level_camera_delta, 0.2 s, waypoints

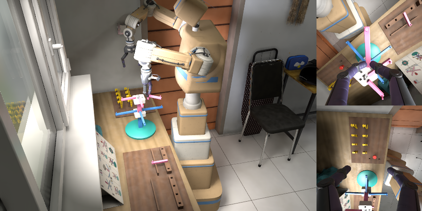R -192 828 1715, 0 100 0, 97 0 24, 90, tips 0 -53 146, 0 53 147. L -66 861 1374, 4 100 1, -37 3 -93, 5, tips 0 9 145, 0 -13 146. Base. Camera 1177, 0 57 82, 100 1 0

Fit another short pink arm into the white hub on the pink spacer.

R500500500500500500499t500499500i500500500 L477500534500458500495t500471482i500544469 B500500500
